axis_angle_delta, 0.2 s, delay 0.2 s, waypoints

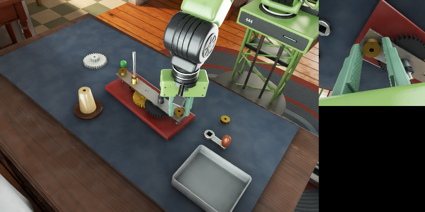R 905 131 69, 0 0 -100, 74 -68 0, 33. Camera 1302 413 606, -51 -46 -73, -71 71 5

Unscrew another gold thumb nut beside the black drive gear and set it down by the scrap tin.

position: -0.1 0.1 0.0; rotation: 0.00 0.00 1.00 8.5; gripper: 2.4
